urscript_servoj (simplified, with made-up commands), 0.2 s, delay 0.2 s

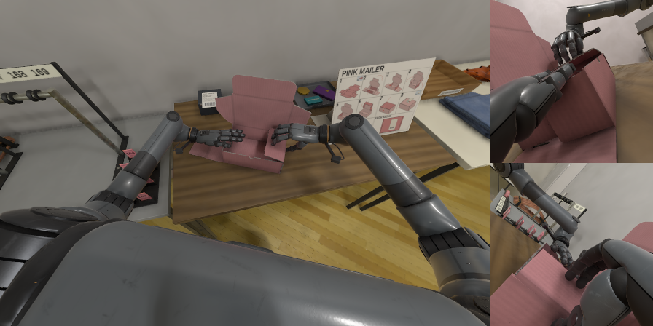R joints 27 44 -30 100 110 -58 -68, 527 -48 874, 9 53 -84, -2 85 53, 53, tips 17 12 124, 27 81 125, 6 82 125, -16 81 121. L joints 12 35 -8 85 107 -75 -70, 515 179 791, -3 -59 -81, -30 77 -56, 30, tips 62 -102 74, 33 -143 97, 6 -153 101, -22 -145 96. Torso joints 630. Base. Head 12 58. Camera 112 12 1371, 52 11 -85, 20 -98 0
right: servoj([0.4659, 0.7702, -0.5165, 1.7509, 1.9233, -1.0069, -1.1954])
right: rq_move(114)
right: set_thumb([0.017, 0.012, 0.124])
right: set_index([0.027, 0.081, 0.125])
right: set_middle([0.006, 0.082, 0.125])
right: set_ring([-0.016, 0.081, 0.121])
left: servoj([0.2123, 0.6153, -0.1338, 1.4833, 1.8660, -1.3146, -1.2133])
left: rq_move(176)
left: set_thumb([0.062, -0.102, 0.074])
left: set_index([0.033, -0.143, 0.097])
left: set_middle([0.006, -0.153, 0.101])
left: set_ring([-0.022, -0.145, 0.096])
set_torso([0.630])
set_base([0.000, 0.000, 0.0000])
set_head([0.2016, 1.0124])

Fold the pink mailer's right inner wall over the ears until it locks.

right: servoj([0.6015, 0.8305, -0.7108, 1.8512, 1.6007, -0.9541, -0.8879])
right: rq_move(169)
right: set_thumb([0.018, 0.019, 0.123])
right: set_index([0.027, 0.077, 0.124])
right: set_middle([0.006, 0.080, 0.124])
right: set_ring([-0.015, 0.076, 0.121])
left: servoj([0.2288, 0.6045, -0.1537, 1.4332, 1.8482, -1.3169, -1.2174])
left: rq_move(181)
left: set_thumb([0.057, -0.104, 0.075])
left: set_index([0.033, -0.143, 0.096])
left: set_middle([0.006, -0.152, 0.102])
left: set_ring([-0.021, -0.141, 0.101])
set_torso([0.629])
set_base([0.000, 0.000, -0.0002])
